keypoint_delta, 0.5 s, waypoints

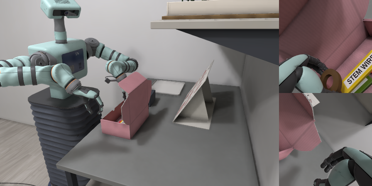R -193 377 722, 17 99 -4, 95 -17 -25, 26, tips 13 20 104, 18 59 106, 4 58 106. L -67 464 1015, 0 100 1, -92 0 39, 47, tips 13 -9 105, 18 -68 105, 3 -68 105. Base. Camera 578, -1 39 92, 100 3 0

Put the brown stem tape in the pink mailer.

R500500500503499498495501501t500499501 L461507382511500492485500502t501483498i499512499m500505499 B500500500
